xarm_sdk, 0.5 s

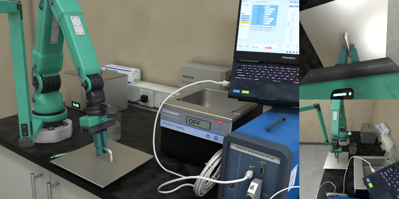R 205 -263 49, 11 -14 -99, -71 -71 2, 11. Camera 222 -1179 493, 14 95 -28, 99 -14 3
arm.set_servo_cartesian([205.4, -262.9, 49.3, 178.8, -9.8, -44.8])
arm.set_gripper_position(85)

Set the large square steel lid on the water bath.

arm.set_servo_cartesian([161.0, -274.4, 117.3, 177.5, -9.7, -44.5])
arm.set_gripper_position(0)
